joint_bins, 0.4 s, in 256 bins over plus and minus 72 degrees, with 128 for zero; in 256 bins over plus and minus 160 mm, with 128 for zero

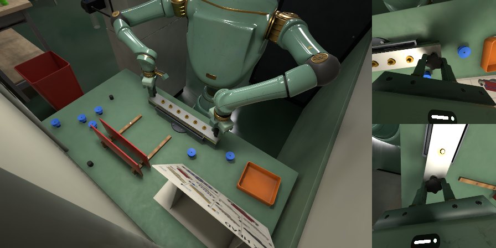R joints 71 56 -85 123 103 -103 171, 367 -234 958, 0 -1 -100, 95 31 0, 34. L joints 106 32 -126 106 -108 69 -159, 434 163 958, 0 0 -100, 51 86 0, 34. Torso joints 398. Base. Camera 910 245 1657, -52 -26 -81, -48 88 2

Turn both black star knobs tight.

128 127 128 127 128 128 129 112 128 128 128 128 128 128 128 112 128 128 128 128
